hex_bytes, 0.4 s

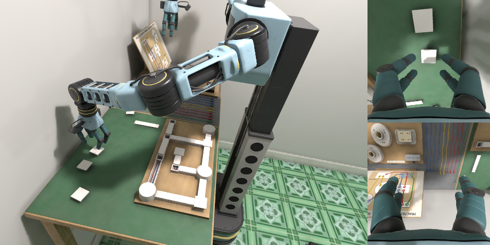R -38 297 1122, 0 100 0, -15 0 -99, 112, tips 19 -66 131, 19 66 131, -19 66 131, -19 -66 131. L -283 591 597, 1 100 0, -93 0 38, 48, tips 19 32 131, 19 -32 131, -19 -32 131, -19 32 131. Base. Camera 658, 6 62 79, 99 -10 0

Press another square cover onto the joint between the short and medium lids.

8078017FE8008008000008008008008008008008008008008008008007FE80381980080080090A800800800800800800800800800800800800800800800
